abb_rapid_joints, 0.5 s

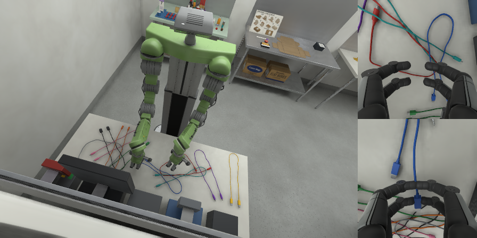R joints -9 3 45 61 125 138 140, 542 -133 40, 3 -4 -100, 100 -6 4, 0, tips 19 -5 128, 18 3 128, -18 13 130, -18 -13 130. L joints -13 -12 61 68 122 143 -70, 502 105 84, 11 0 -99, 89 -45 10, 25, tips 18 21 130, 18 -20 131, -18 -20 130, -18 20 130. Torso joints 743. Base. Camera 891 78 1124, -59 -3 -81, -23 96 14
T_ROB_R: MoveAbsJ [-9.3,2.8,45.2,61.3,124.9,137.6,139.6], vmax, fine, tool0;
T_ROB_R: g_MoveTo 0.0;
T_ROB_R: Set_thumb [19.2,-5.3,128.3];
T_ROB_R: Set_index [18.4,3.4,128.3];
T_ROB_R: Set_middle [-18.4,13.2,129.7];
T_ROB_R: Set_ring [-18.4,-12.8,129.8];
T_ROB_L: MoveAbsJ [-13.4,-12.3,60.6,68.5,122.3,143.0,-70.3], vmax, fine, tool0;
T_ROB_L: g_MoveTo 24.9;
T_ROB_L: Set_thumb [18.2,20.8,130.5];
T_ROB_L: Set_index [18.4,-20.2,130.5];
T_ROB_L: Set_middle [-18.4,-20.2,130.2];
T_ROB_L: Set_ring [-18.4,20.2,130.4];
Set_torso [742.7];
Set_base [0.0,0.0,0.0];

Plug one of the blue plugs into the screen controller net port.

T_ROB_R: MoveAbsJ [6.9,-10.6,55.3,71.6,125.1,141.9,121.4], vmax, fine, tool0;
T_ROB_R: Set_thumb [18.6,14.0,111.5];
T_ROB_R: Set_index [18.4,-26.8,100.2];
T_ROB_R: Set_middle [-18.4,-19.7,102.3];
T_ROB_R: Set_ring [-18.4,20.0,101.1];
T_ROB_L: MoveAbsJ [-25.7,4.8,48.3,58.4,126.8,141.4,-55.4], vmax, fine, tool0;
T_ROB_L: g_MoveTo 24.8;
T_ROB_L: Set_thumb [18.2,20.8,130.4];
T_ROB_L: Set_index [18.4,-20.3,130.4];
T_ROB_L: Set_middle [-18.4,-19.9,130.6];
T_ROB_L: Set_ring [-18.4,20.4,130.3];
